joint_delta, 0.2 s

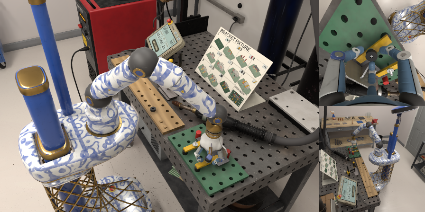R joints 66 39 25 100 -21 46 -140, 382 -351 71, 0 1 -100, -31 95 1, 43, tips 0 -30 147, 25 15 146, -26 15 146. Torso joints 570. Base. Camera -161 -922 1031, 36 66 -66, 88 -47 0

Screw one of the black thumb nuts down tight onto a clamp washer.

R499501499500500499501501t500500500i500500500m500500500
